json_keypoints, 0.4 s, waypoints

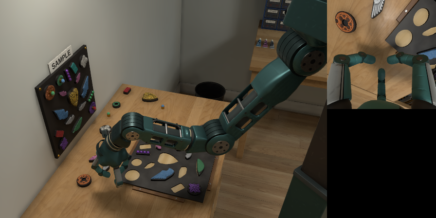R 316 468 71, 0 0 -100, -66 -75 -1, 31, tips 0 -24 136, 20 11 136, -21 12 136. Base. Camera -376 722 906, 67 -43 -61, -54 -84 0
{"arm": {"points": [315.4, 467.7, 191.3, 332.5, 487.1, 71.4, 299.2, 449.0, 71.2], "thumb": [0.0, -24.1, 136.4], "index": [19.9, 11.5, 136.4], "middle": [-20.5, 11.9, 136.1]}, "base": [0.0, 0.0, 0.000]}

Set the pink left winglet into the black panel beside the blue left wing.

{"arm": {"points": [317.8, 467.9, 190.3, 334.3, 487.1, 70.4, 301.5, 449.6, 70.2], "thumb": [0.0, -24.0, 136.4], "index": [19.6, 11.3, 135.6], "middle": [-20.6, 12.0, 136.0]}, "base": [106.0, -0.1, -0.002]}
